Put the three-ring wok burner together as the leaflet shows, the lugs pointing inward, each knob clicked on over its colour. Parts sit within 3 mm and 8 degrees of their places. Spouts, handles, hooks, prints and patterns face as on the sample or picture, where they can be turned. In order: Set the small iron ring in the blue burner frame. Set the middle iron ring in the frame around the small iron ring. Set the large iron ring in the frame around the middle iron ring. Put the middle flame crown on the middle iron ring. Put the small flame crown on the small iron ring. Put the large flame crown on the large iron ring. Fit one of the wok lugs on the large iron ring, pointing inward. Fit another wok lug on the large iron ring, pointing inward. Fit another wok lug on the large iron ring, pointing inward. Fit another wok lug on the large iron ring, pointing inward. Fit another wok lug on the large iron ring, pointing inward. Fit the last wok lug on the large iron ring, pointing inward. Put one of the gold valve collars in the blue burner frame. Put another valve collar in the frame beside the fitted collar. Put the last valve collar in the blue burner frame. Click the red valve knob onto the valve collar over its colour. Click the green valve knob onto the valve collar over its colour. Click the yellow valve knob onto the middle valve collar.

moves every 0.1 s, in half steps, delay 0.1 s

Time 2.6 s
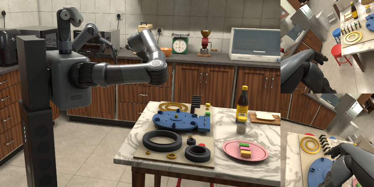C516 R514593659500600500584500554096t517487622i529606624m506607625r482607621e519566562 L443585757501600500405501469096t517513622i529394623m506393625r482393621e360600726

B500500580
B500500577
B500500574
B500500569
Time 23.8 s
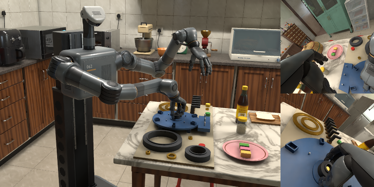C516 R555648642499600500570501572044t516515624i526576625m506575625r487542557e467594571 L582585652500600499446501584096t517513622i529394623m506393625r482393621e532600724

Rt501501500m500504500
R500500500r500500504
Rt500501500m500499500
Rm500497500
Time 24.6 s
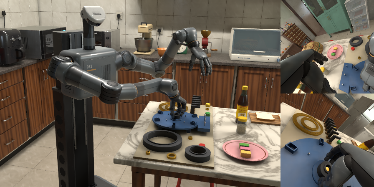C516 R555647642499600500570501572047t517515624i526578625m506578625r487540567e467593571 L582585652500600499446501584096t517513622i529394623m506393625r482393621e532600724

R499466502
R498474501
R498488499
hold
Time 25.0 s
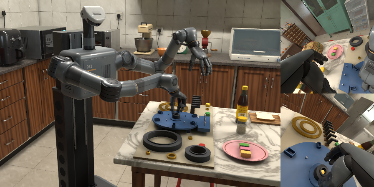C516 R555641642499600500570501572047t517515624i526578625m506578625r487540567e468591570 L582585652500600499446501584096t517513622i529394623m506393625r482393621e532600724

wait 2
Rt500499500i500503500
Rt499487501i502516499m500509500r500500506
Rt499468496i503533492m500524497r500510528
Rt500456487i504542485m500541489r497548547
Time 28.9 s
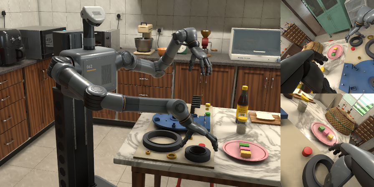C516 R567653553500600500600500492096t517473615i531620615m506621616r481621613e453594551 L582585652500600499446501584096t517513622i529394623m506393625r482393621e532600724

R501530498
R500526500
R500518500
hold
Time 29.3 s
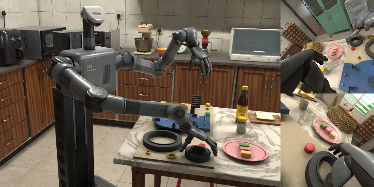C516 R567659553500600501600500493096t517473615i531620615m506621616r481621613e454597553 L582585652500600499446501584096t517513622i529394623m506393625r482393621e532600724

R500502500
R500500500
hold
Rt500502500i499494503m500497502r500496502
Rt500504501i499492504m500495503r501494504
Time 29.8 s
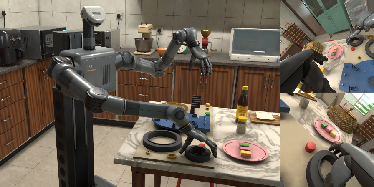C516 R567660553500600501600500493096t517472615i531620615m506621616r481621613e454597554 L582585652500600499446501584096t517513622i529394623m506393625r482393621e532600724

Ri499493504m500495503
Rt500498499m500495503r500495503
Rt500502501i500499500m500499500r500496502 L500500500
Rt500504502i500498501m500498501r500498501
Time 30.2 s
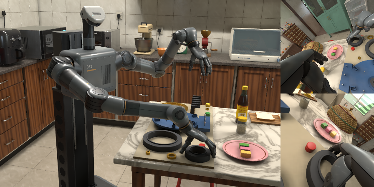C516 R567660553500600501600500493096t516474616i530613619m506615620r481614617e454597554 L582585652500600499446501584096t517513622i529394623m506393625r482393621e532600724

Rt500507503i500497501
Rt500506503m500498501
Rt500505502i500496502m500498501r500496502
Rt500505502i500496502
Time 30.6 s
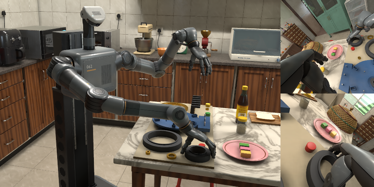C516 R567660553500600501600500493096t517479618i530611620m506613620r481613618e454597554 L582585652500600499446501584096t517513622i529394623m506393625r482393621e532600724

hold
Rt500506502i500495502m500498501r500498501
Rt500511503i499491504m500494503r500495502
Rt500512503i499490504
Rt500512503i499489504m500494502
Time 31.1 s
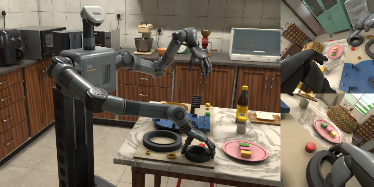C516 R567660553500600501600500493096t517481619i530611621m506611622r482608620e454597554 L582585652500600499446501584096t517513622i529394623m506393625r482393621e532600724

Rt500512503i499487504r500498500
Rt500512503i499485505m500493501
Rt499512503i499485505r500497501
Rt499513503i499484505m500492502r500496501
Rt499514503
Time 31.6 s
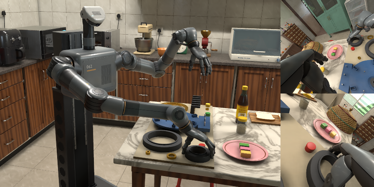C516 R567660553501600501600499493096t517484620i530611621m506611623r482605621e454597553 L582585652500600499446501584096t517513622i529394623m506393625r482393621e532600724

Rt499515504i499482506m500491502
Rt499516504i499482506r500496501
hold
R500500500t500519504i499480506
R500498500
R500496500t500521504i499479506m500490502
R500492500
R500488500t499522504i499478506m500488502r500494501
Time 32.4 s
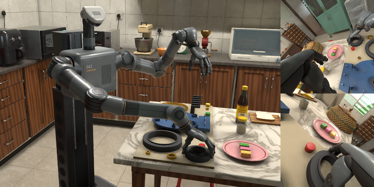C516 R567659553501600501600499493096t517485620i530612621m506611623r482605621e454597553 L582585652500600499446501584096t517513622i529394623m506393625r482393621e532600724

R500484500t499522503i499477506
R500480500t499523503i499476506
R499480502t499524503i499476506m500487501r500493502
R499480502t499524503i498474506m500485501r501492502
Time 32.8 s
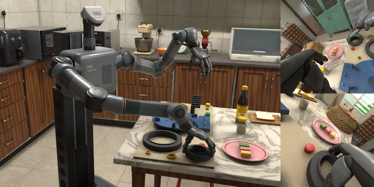C516 R567657553500600501600500493096t517486621i530612621m506612623r482606621e454596553 L582585652500600499446500584096t517513622i529394623m506393625r482393621e532600724

R498484499t499525503i498473507 L498500499
hold
Rt499527503i498472507m500484502r501491502
hold
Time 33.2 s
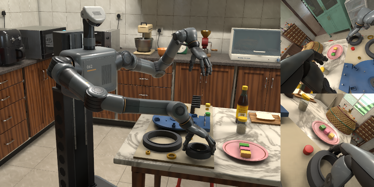C516 R567655553500600501600500493096t517486621i530613620m506613623r482606621e454595552 L582585652500600499446500584096t517513622i529394623m506393625r482393621e532600724

Rt499529503i498470507m500483502r501490502
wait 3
R499494502
Rt498528503i498470507
hold
hold
R498484508
R496474515
R493466533t498527503i498470507r501489503
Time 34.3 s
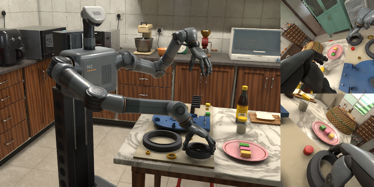C516 R567654554500600501600500493096t517486621i530612620m506613623r482606621e453595552 L582585652500600499446500584096t517513622i529394623m506393625r482393621e532600724

R490466553e492488490
R489468574e496490493
R486472585e499496498
R485474589e501500502 L499498502
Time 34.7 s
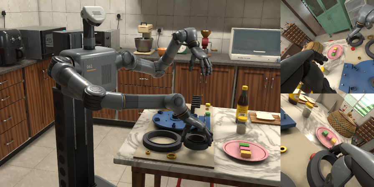C516 R565648564500600500600500493096t517486621i530612620m506612623r482606621e452593550 L582585652500600499446501584096t517513622i529394623m506393625r482393621e532600724

R485474589502500499500e507500506
R484476591e510504511
R484476591e515500514
R486476592t498526503i498470507e518496517
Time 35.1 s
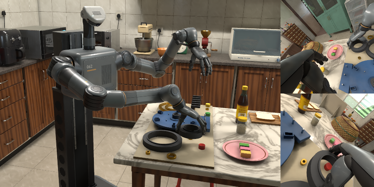C516 R562643584501600501600499492096t517486621i530612620m506612623r482606621e453594551 L582585652500600499446500584096t517513622i529394623m506393625r482393621e532600724

R487476590
R484476591
R484474591
R485476589
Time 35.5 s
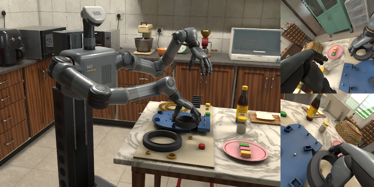C516 R560639603501600501600499492096t517486621i530612621m506612623r482606621e458594556 L582585652500600499446500584096t517513622i529394623m506393625r482393621e532600724

R485480589
R484484591t498525503i498469507e527494538
R484490593e527492540
R485500589
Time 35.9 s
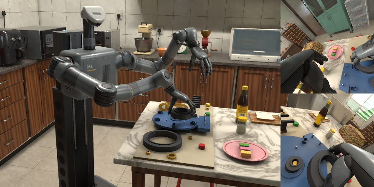C516 R557635623501600501600499492096t517486621i530612621m506612623r482606621e463593564 L582585652500600499446500584096t517513622i529394623m506393625r482393621e532600724

R485512581502500501500
R489526563
R493536542
R495534519
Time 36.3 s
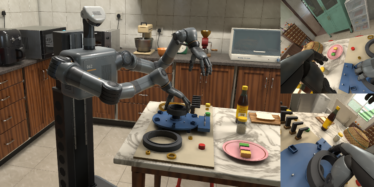C516 R554638640501600502600499492096t517486621i530612621m506612623r482606621e468595573 L582585652500600499446501584096t517513622i529394623m506393625r482393621e532600724

R497524505t498524503i498469507r501488503
R498512499
hold
hold
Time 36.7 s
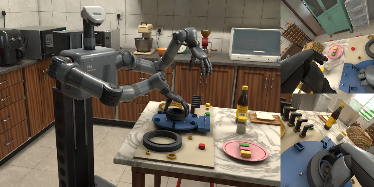C516 R553645643501600502600499492096t517486621i530612621m506612623r482606622e468598575 L582585652500600499446501584096t517513622i529394623m506393625r482393621e532600724

hold
hold
hold
R499494498
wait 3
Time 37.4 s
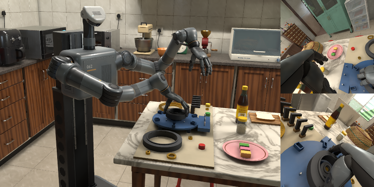C516 R553644643501600502600499492096t516486621i530612621m506612623r482606622e468598575 L582585652500600499446501584096t517513622i529394623m506393625r482393621e532600724

R500504500499500498500
R502510501497500497500
R501512502e503492503
R499512502e506484500
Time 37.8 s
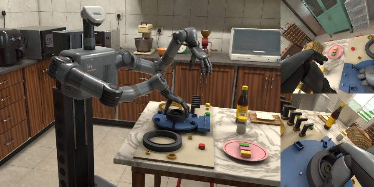C516 R554646643502600501600498492096t516486621i530612621m506612623r482606622e468598575 L582585652500600499446501584096t517513622i529394623m506393625r482393621e532600724

R500510500e505486497
R498508499e504488499
R498502499e502492499
Re501496498
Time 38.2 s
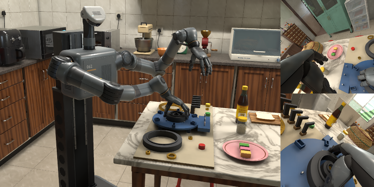C516 R554649643502600501600498493096t516486621i530612621m506612623r482606622e469595575 L582585652500600499446501584096t517513622i529394623m506393625r482393621e532600724

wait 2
R500504500t499512503i499485505m500491502r500494502
R500502500t500501500i500499500m500500501r500500501
R498500499t500499499i500501499m500501499r500501499
Rt500499499i500501499m500502498r500501499
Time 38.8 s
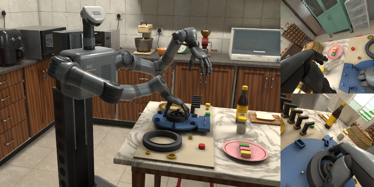C516 R554649643502600501600498493096t516484620i530613620m506613623r482607622e469595575 L582585652500600499446501584096t517513622i529394623m506393625r482393621e532600724

Rt500498499i500501499m500502498r500502498
Rt500498499i500502499m500503498r500503498
Rt500492496i501506496m500505496r499509495
R500498500t500493497i500504497m500503497r499509495
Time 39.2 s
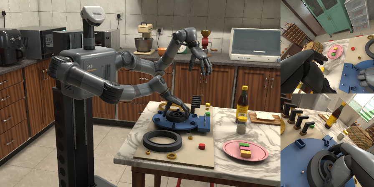C516 R554649643502600501600498493096t516482619i530615619m506616620r482609620e469595575 L582585652500600499446501584096t517513622i529394623m506393625r482393621e532600724

Ri500501499
R500498500r500503498
R500488500
R500472500
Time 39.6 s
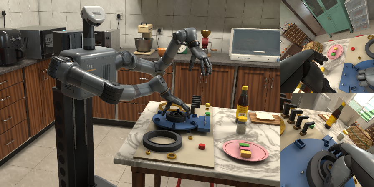C516 R554648643502600501600498492096t516475616i530617617m506618618r481618615e469595575 L582585652500600499446501584096t517513622i529394623m506393625r482393621e532600724

R501456498
R500448500
R500456500
R500468500
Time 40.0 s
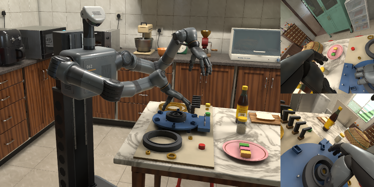C516 R554639643502600501600498492096t516475616i530617617m506618618r481618615e469592574 L582585652500600499446501584096t517513622i529394623m506393625r482393621e532600724

R500484500
hold
hold
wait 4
R500498500 L500496500
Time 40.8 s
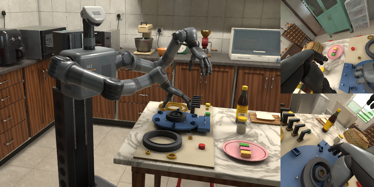C516 R554636643502600501600498492096t516475616i530617617m506618618r481618615e470590574 L582585652500600499446501584096t517513622i529394623m506393625r482393621e532600724

R500486500e502480501 L500486500e500486500
R500472500e502464501 L498472499e498472499
R498458499e500456500 L498460501e498460501
R498450499e500454500 L498450501e502452501
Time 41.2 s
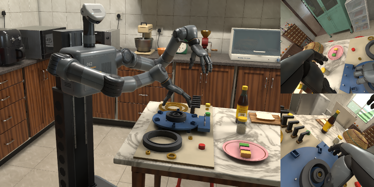C516 R554632643502600501600498492096t516475616i530617617m506618618r481618615e470586574 L582581652500600499446501584096t517513622i529394623m506393625r482393621e532597724

R500444500e502452501 L500444500e504448499
R500452500e502456501 L501450498e502452499
R500456500e500458500 L500456500e500456500
R500458500e500458500 L500460500e500460500
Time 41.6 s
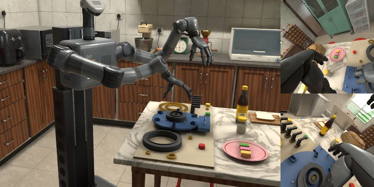C516 R554621643502600501600498492096t516475616i530617617m506618618r481618615e470576574 L582570652500600499446501584096t517513622i529394623m506393625r482393621e532586724

R498460499e500460500 L498460499e500462500
R498462499e500460500 L498460499e500462500
R500460500e500460500 L500458500e500460500
R500458500e499460502 L500460500e500460500
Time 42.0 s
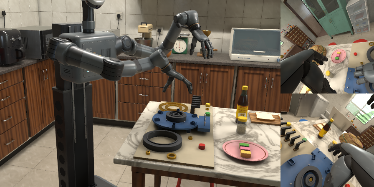C516 R554612643502600501600498492096t516475616i530617617m506618618r481618615e470567574 L582561652500600499446501584096t517513622i529394623m506393625r482393621e532577724

R500464500e499460502 L500464500e498462501
R500474500e499466502 L500476500e495470503
L498488499
hold
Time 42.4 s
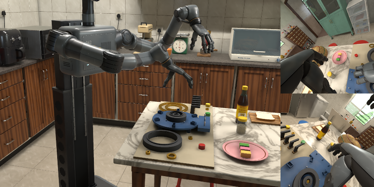C516 R554605643502600501600498493096t516475616i530617617m506618618r481618615e470559574 L582554652500600499446500584096t517513622i529394623m506393625r482393621e532569724

hold
L502498501
hold
hold
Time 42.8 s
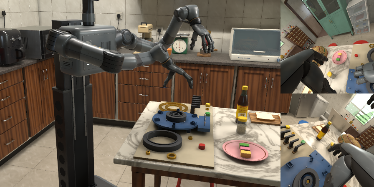C516 R554606643502600501600498492096t516475616i530617617m506618618r481618615e470559574 L582554652500600499446501584096t517513622i529394623m506393625r482393621e532569724

Lr500501500
Lr502518501
Lr504547491
Lr505562462
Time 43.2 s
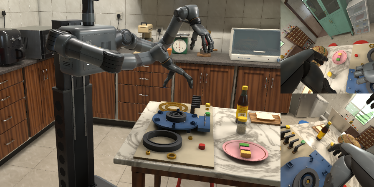C516 R554605643502600501600498493096t516475616i530617617m506618618r481618615e470559574 L582554652500600499446501584096t517513622i529394623m506393625r483404622e532569724

Lr503546446
hold
hold
Lr500500495
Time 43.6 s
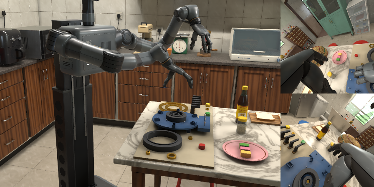C516 R554605643502600501600498492096t516475616i530617617m506618618r481618615e470559574 L582554652500600499446501584096t517513622i529394623m506393625r487460570e532569724

hold
Rt501501501i500499501m500499501r500499500 Lr500500499
Rt501504502i499495503m500497502r502482504
Rt500508504i499491505m500493504r505443494
Rt500510504i499491505m500491505r506428468
